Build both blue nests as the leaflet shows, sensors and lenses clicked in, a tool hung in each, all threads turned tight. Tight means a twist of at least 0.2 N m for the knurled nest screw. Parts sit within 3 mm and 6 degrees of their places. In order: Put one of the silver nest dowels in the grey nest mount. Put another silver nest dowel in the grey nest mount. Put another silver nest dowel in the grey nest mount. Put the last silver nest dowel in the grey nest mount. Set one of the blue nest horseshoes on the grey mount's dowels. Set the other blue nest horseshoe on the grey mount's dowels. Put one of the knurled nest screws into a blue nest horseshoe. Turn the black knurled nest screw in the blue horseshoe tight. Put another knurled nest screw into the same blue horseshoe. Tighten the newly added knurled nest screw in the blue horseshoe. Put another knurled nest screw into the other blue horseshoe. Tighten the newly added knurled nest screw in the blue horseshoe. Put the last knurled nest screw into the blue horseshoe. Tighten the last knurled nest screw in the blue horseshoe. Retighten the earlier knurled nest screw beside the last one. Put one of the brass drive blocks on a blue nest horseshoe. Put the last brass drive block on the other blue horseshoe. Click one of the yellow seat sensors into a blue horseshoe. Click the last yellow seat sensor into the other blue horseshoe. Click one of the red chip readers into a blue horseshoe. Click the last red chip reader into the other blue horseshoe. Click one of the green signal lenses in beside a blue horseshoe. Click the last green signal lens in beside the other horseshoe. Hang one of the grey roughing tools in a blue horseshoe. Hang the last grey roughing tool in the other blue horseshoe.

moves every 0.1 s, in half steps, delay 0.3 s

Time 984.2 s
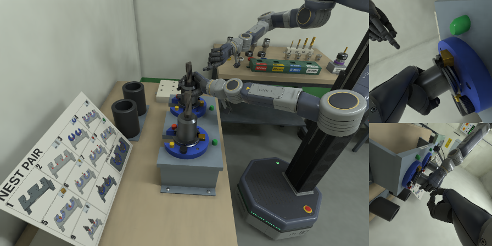C539 R524593479402517501499500400000t532578594i529610621m505540563r490538559l478537555e621571567 L498608434405531498503503400028t518482623i521426626m503452615r489457609l480470594e603576356

L516504501506506500500i499509499
L516506498506506500500
L516510498507506501500t500467492
L514512497508508500500
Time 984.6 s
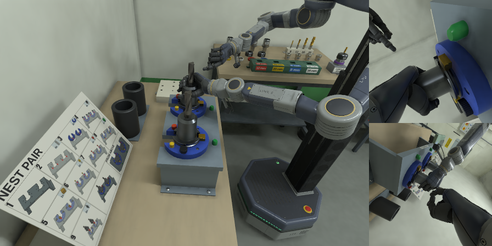C539 R524593479402517501499499400000t532578594i529610621m505540563r490538559l478537555e621571567 L499609435405530496504500400028t516483623i522428626m503452615r489457609l481469594e603577357

hold
L515512495
hold
hold
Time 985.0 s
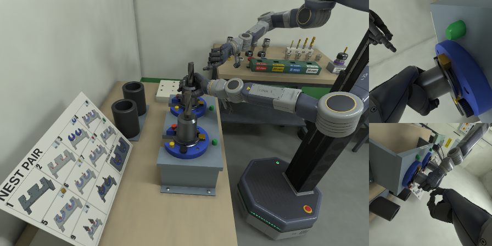C539 R525593479402517501499499400000t532578594i529610621m505540563r490538559l478537555e621571567 L499610436405530499501499400028t516483623i521428626m503452615r489457609l481469594e602575357

hold
L515490495
L514472497
L510470501
L504472504
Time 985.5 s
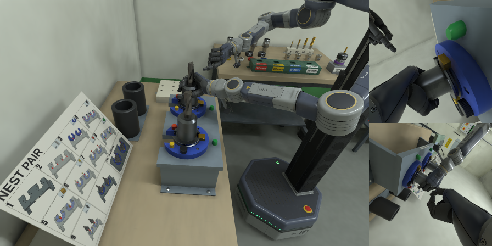C539 R524594479402517501499499400000t532578594i529610621m505540563r490538559l478537555e620571567 L499610436405531498502499400028t516483623i521428626m503452615r489457609l481469594e601574357

L502476507
L499476507
L502484507m502505496r501504496
Lm502506495r502505495
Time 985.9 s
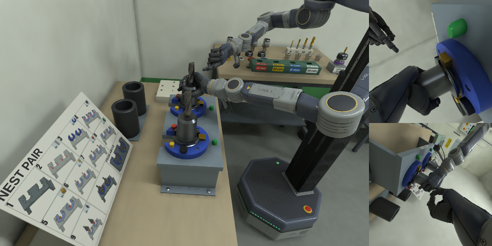C539 R524593479402518501499500400000t532578594i529610621m505540563r490538559l478537555e621571567 L498608436404529500500500400027t520482623i522427626m504453614r490460606l484469593e602575357

Lm503507494r502506494
hold
hold
L503484503
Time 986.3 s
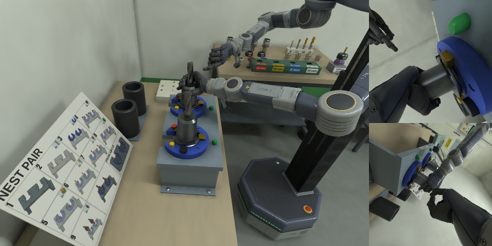C539 R524593479402517501499500400000t532578594i529610621m505540563r490538559l478537555e621571567 L498608436404528500500499400026t520482623i522428626m504455613r491463603l487468593e601575357

L500484503r502506493
Lr503506492
L500484503r503507492
hold
Lm502506495
